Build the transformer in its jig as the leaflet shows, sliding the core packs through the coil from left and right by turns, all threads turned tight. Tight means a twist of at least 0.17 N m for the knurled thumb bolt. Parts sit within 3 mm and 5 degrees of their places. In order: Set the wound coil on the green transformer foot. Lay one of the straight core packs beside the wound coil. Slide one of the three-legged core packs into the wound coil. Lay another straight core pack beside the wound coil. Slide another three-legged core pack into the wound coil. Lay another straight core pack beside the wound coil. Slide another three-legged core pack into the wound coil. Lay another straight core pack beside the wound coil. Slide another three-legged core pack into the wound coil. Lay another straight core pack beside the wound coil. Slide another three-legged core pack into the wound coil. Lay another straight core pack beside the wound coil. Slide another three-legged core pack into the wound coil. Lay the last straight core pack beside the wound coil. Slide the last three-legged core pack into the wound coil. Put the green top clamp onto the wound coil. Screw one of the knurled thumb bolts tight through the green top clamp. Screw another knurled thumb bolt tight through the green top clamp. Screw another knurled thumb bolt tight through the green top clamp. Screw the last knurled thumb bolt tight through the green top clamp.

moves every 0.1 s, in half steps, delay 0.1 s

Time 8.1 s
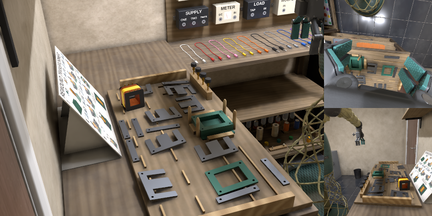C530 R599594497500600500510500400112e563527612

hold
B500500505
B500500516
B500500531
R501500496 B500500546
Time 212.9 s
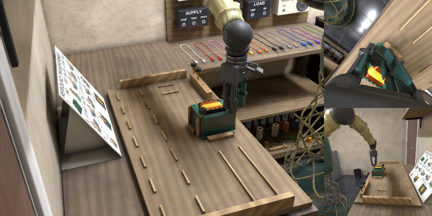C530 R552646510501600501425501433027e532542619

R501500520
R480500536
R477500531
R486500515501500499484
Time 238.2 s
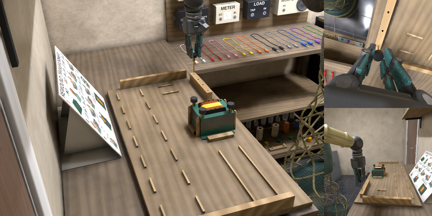C530 R526639609500600500406500466022e570542713

R519478417500434500500
R523482404499426499500
R524484403499422499500
R523486401497422500500
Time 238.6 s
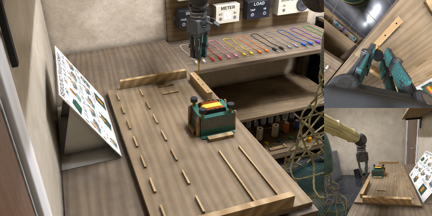C530 R529635592500600501432501427022e563533700

R523488399497422500500
R523486399499422499500
R523486399499422499500
R523486399497422500500
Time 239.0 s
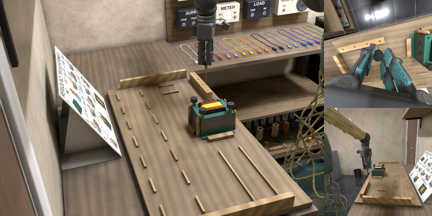C530 R534633570500600501484501401022e554526680

R523486399497422500500
R523486399499422499500
R523488401499424499500
R520488410497430500500
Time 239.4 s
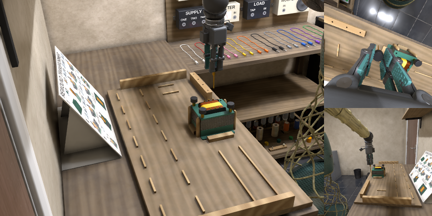C530 R539630549500600501541501409022e547523660

R517490423497440500500
R511492444497456500500
R507494466500472500500
R504496484
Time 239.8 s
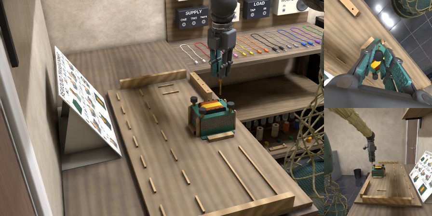C530 R543628534500600500574500432022e542524646

R503500494500496500500
hold
hold
R499508499499502501500
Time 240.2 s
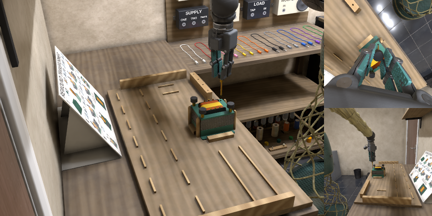C530 R543628533500600500576500435022e542524643

R498518496499504501500
R498522496
R499518499499502499500
R500516503
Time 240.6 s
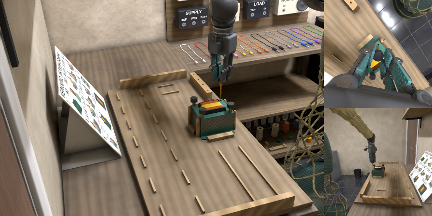C530 R543632532500600500575500434022e541525642

R501514501
R501508499
hold
hold
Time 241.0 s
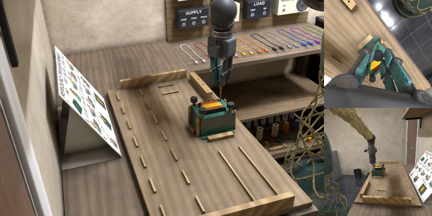C530 R543634532501600499575499433022e540527642

hold
R501512499500502500500
R501524499500504500500
R503534500
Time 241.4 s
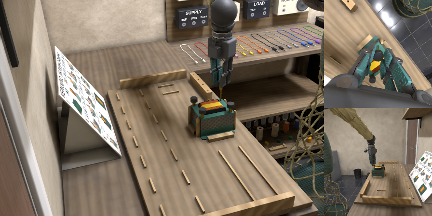C530 R543636532500600500574499433022e540527642

R503536503
R503534503
R501528501
R500520500
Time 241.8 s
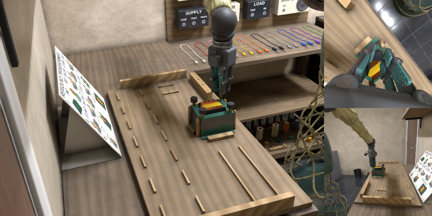C530 R543643533500600499574499432022e538530640

R500514500500508500500
R503506500500544500500e506482484
R503502500500584500500
R503502500501604499500
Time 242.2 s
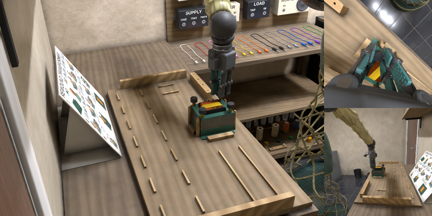C530 R543646533500600499556499417022e538530638

R503502500501606499500
R503502500500606500500
R504502498500608500500e523460469
R503502497501606499500
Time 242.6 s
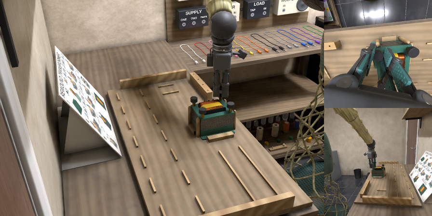C530 R543646533500600499480499402022e542522634

R503502497501606499500
R501502499500594500500e524460468
R501502499500554500500
R501502499500518500500
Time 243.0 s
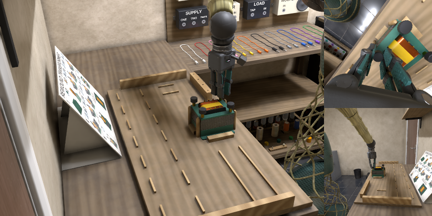C530 R543646533500600500421500439021e547514627

hold
hold
R501502499500500500510
R501502499500500500505
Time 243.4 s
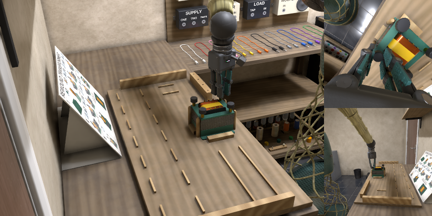C530 R543646533500600500419500442021e548513626

hold
hold
R503498500
R504498504500502500500
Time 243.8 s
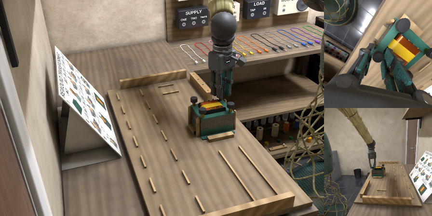C530 R543646533500600500419500442027e548513626

R503498511
R491498524
R479500535
R478500524
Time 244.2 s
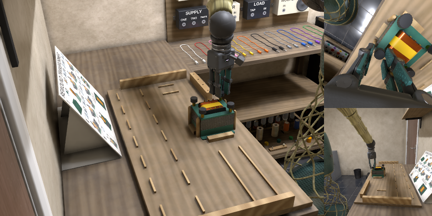C530 R542646536500600499418500442028e548512629

R489500498
R507500471
R524500454
R529500448
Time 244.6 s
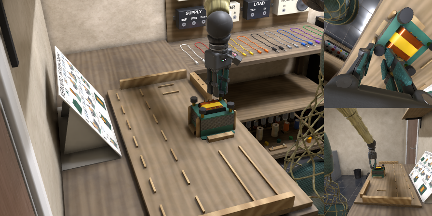C530 R542646533501600500418501442028e547514627

R528500455
R523500478
R513500504
R494498527e504494525
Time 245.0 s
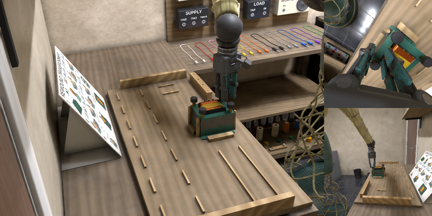C530 R547646528500600500418500442028e548512622

R478498545e502498542
R471500552
R474500546
R478500524
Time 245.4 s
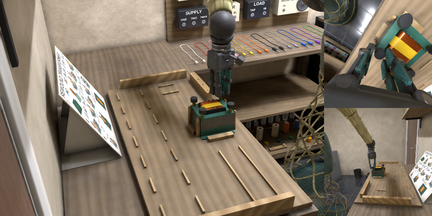C530 R542646536500600499418500442028e548513629

R490500496
R507500471
R522500455
R529500448
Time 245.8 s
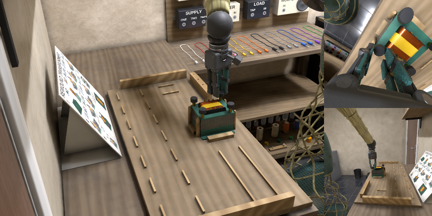C530 R541646535501600500418501442028e547514629

R528500455
R523500478
R513500504
R494500527e504494525
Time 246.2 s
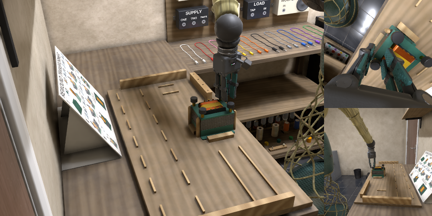C530 R547646528500600500418500442028e548512621

R478500545
R471500552
R472500545
R478500524
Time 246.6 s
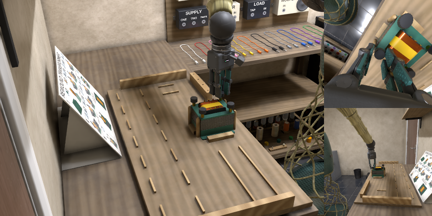C530 R541646537500600499418500442027e547513631

R490500496
R507500471
R524500457
R529500448
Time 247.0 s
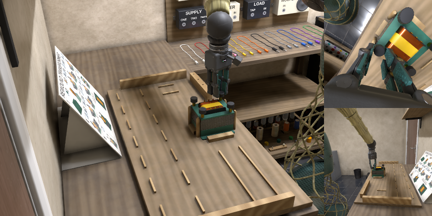C530 R541646535501600500418501442028e547514629

R528498455
R523498478
R513500504e507490501
R494500527e504494525
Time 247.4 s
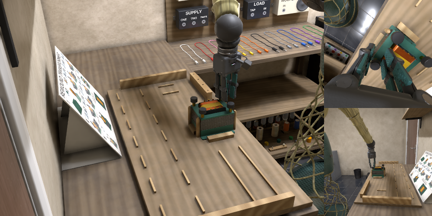C530 R547646528500600500418501442027e548513621

R478500545e499502543
R471500552
R472500545
R478500524
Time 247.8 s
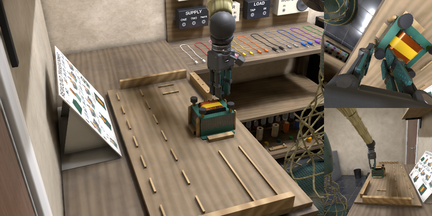C530 R542646536500600499418500442028e548513628

R489500498
R507500471
R522500455
R529500448
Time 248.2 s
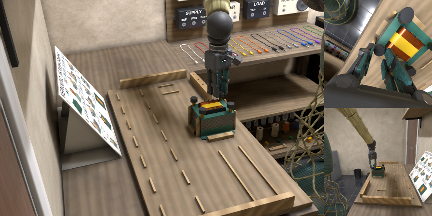C530 R541646535501600500418501442028e547514629

R528500455
R523500478
R513500504
R494500527
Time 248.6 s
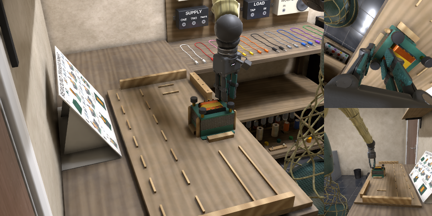C530 R547647528500600501418501442027e548513621

R482500538e500498535
R481500526
R491500510500502500484
R496500502
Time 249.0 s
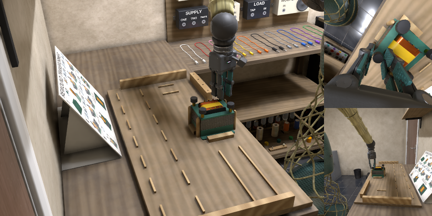C530 R543647533500600499418500443024e548513626

hold
hold
R501498499503514500500
R501498499503556500500
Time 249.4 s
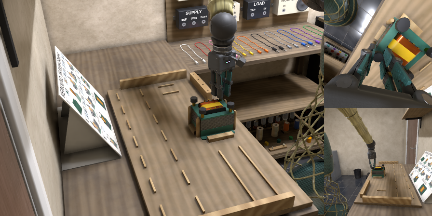C530 R543647533500600499417500444021e548513626

R501498499500594500500e532458462
R501498499500612500500
R501498499500616500500e547448443
R501498499500618500500
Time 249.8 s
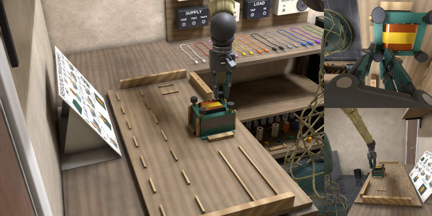C530 R543647533501600500400501510021e553506619

R501498499501620501500e557448430
R503498497501618501500
R501498499501608501500e558458431
R501498499500574500500
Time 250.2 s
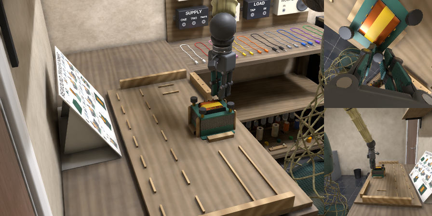C530 R543647533500600500444500583022e564495605

R501498499500540500500e515490484
R501498499500516500500
hold
hold
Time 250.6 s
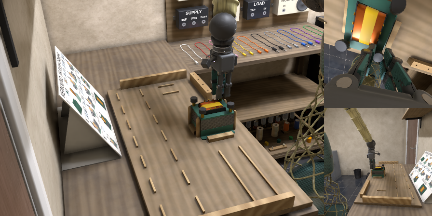C530 R543647533500600500468500595021e569492599

R501498499500542500500
R501498499500582500500
R501498499500596500500e526486469
R501498499501588501514e504498496
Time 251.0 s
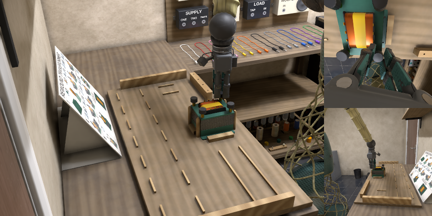C530 R543647533501600500506500600022e573490595

R501498499500556500500
hold
hold
hold
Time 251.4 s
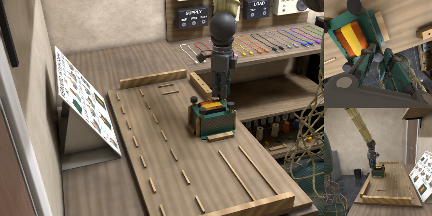C530 R543647533500600500538500592021e573490594

hold
hold
hold
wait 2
R500480500e494496527
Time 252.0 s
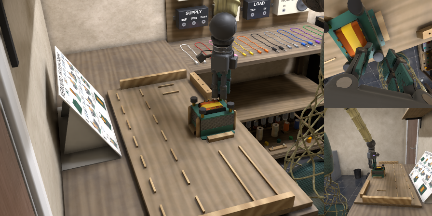C530 R543646533500600500538500592036e573490594

R496458502500502500540e488494560
R477438516500502500540e478498594
R453430533500500500538e480498604
R435430541500500500500e490496594
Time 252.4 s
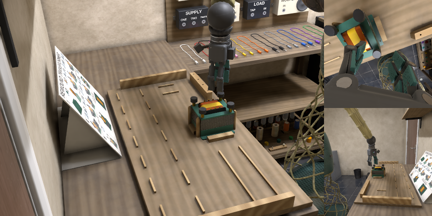C530 R540636535500600500539500592077e571489606

R432434544500502500500
R436438539
R445446536
R459462527
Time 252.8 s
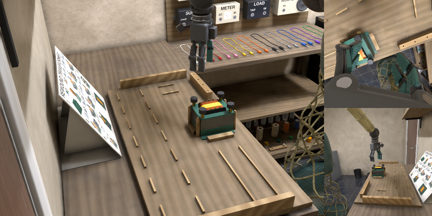C530 R525622544500600499540501592080e570488625

R474478517
R488490508
hold
hold
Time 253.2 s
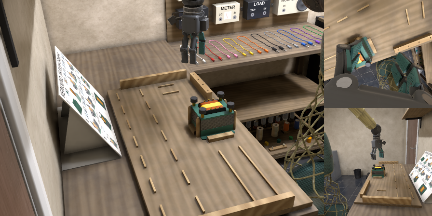C530 R520618547500600499540501592080e569489631

R501500496
hold
R501498499
hold
